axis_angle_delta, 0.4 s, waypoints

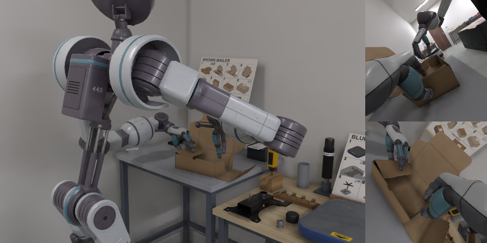R 634 10 116, 15 2 -99, 82 56 13, 31, tips 21 33 154, 30 84 155, 6 85 155. L 641 238 69, 5 -51 -86, -7 85 -52, 28, tips 21 -24 153, 22 -92 155, 9 -54 93. Base. Camera -732 -1121 637, 69 70 -21, 71 -70 0

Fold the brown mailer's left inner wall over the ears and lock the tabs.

right position: 2.4 -0.4 -0.5; rotation: -0.06 0.01 1.00 28.1; gripper: 2.6; thumb: 0.0 0.3 -0.1; index: 0.0 -0.3 0.0; middle: 0.0 -0.3 -0.1
left position: 0.0 0.1 -0.8; rotation: 0.92 0.38 -0.07 0.9; gripper: 1.3; thumb: 0.0 0.0 0.0; index: 0.1 1.0 0.0; middle: 0.0 0.0 0.0
base: 0.0 0.0 0.0
